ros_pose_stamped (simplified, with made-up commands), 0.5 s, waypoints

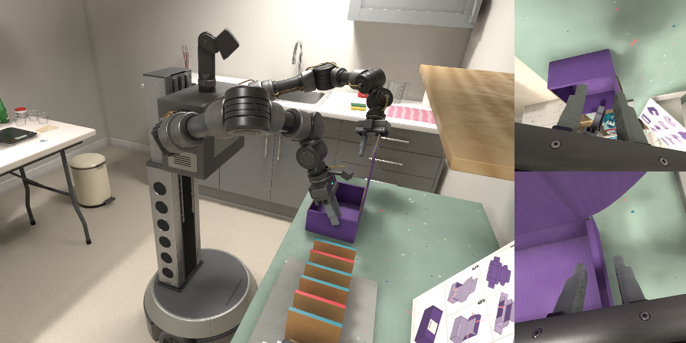R 594 -215 936, 46 -2 -89, -3 -100 0, 34. L 641 108 1025, -1 -60 -80, 89 -37 27, 33. Base. Camera 651 -1079 1491, -30 84 -45, 93 36 5
right_pose: {position: {x: 0.5941, y: -0.2152, z: 0.9355}, orientation: {x: 0.971, y: -0.014, z: 0.237, w: 0.005}}
right_gripper: {position: 0.0339}
left_pose: {position: {x: 0.6410, y: 0.1083, z: 1.0246}, orientation: {x: 0.810, y: 0.493, z: -0.168, w: 0.270}}
left_gripper: {position: 0.0333}
base: {forward: 0.0000, left: 0.0000, turn_left: 0.000}

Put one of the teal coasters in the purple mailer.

right_pose: {position: {x: 0.5868, y: -0.2784, z: 1.0325}, orientation: {x: 0.964, y: -0.009, z: 0.267, w: 0.006}}
left_pose: {position: {x: 0.6678, y: 0.1049, z: 1.0228}, orientation: {x: 0.666, y: 0.641, z: -0.273, w: 0.267}}
left_gripper: {position: 0.0339}
base: {forward: -0.0001, left: 0.0000, turn_left: 0.000}
